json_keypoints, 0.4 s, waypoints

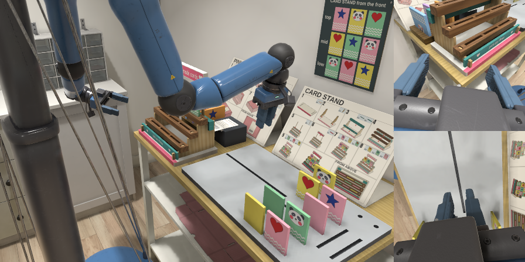R 499 -270 217, 2 19 -98, 100 -10 0, 22. L 304 376 119, 65 -71 -25, -76 -62 -19, 94. Base. Camera -253 -914 666, 54 72 -44, 80 -61 -1
{"right": {"points": [496.9, -293.8, 335.2, 478.5, -268.4, 217.4, 520.3, -272.6, 217.5]}, "left": {"points": [226.0, 461.9, 149.6, 261.0, 340.6, 108.3, 347.4, 411.7, 129.9]}, "base": [0.0, 0.0, 0.000]}

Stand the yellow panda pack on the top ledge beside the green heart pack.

{"right": {"points": [554.2, -409.6, 293.2, 533.3, -405.3, 173.3, 575.0, -409.5, 173.2]}, "left": {"points": [226.1, 461.8, 149.6, 261.0, 340.5, 108.3, 347.5, 411.6, 129.9]}}
